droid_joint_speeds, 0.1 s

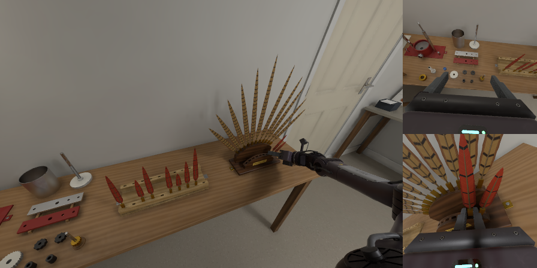R joints 27 77 -56 58 1 35 -71, 577 -608 76, 86 25 -44, 0 -87 -50, 15. L joints 118 117 -79 138 -81 2 112, 387 418 327, 71 0 -71, 0 -100 0, 100. Torso joints 698. Base. Head -20 35. Camera 135 -30 646, 77 -28 -58, -34 -94 0

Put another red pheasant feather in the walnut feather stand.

[-0.44, 0.30, 0.07, 0.32, 0.45, -0.05, 0.32, 0.76, 0.00, 0.01, 0.00, 0.00, 0.00, 0.00, 0.00, 0.09, 0.000, 0.000, 0.000, 0.00, 0.00, 0.00]
